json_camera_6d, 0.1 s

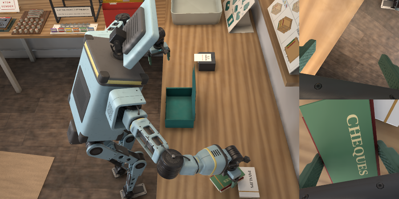R 385 390 1546, 6 66 75, 48 63 -60, 89. L 63 -250 1995, 8 65 76, -95 27 -14, 110. Base. Camera 2265, -7 -66 -75
{"right": {"position": [0.385, 0.390, 1.546], "rotation": [0.873, -0.398, 0.281, 0.483, 0.634, -0.604], "gripper": 0.089}, "left": {"position": [0.063, -0.250, 1.995], "rotation": [0.296, 0.709, -0.640, -0.952, 0.272, -0.139], "gripper": 0.110}, "base": [0.000, 0.000, 0.000]}

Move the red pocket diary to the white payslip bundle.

{"right": {"position": [0.402, 0.390, 1.544], "rotation": [0.782, -0.498, 0.376, 0.620, 0.559, -0.550], "gripper": 0.079}, "left": {"position": [0.063, -0.251, 1.995], "rotation": [0.296, 0.709, -0.640, -0.952, 0.273, -0.138], "gripper": 0.110}, "base": [0.000, 0.000, 0.000]}
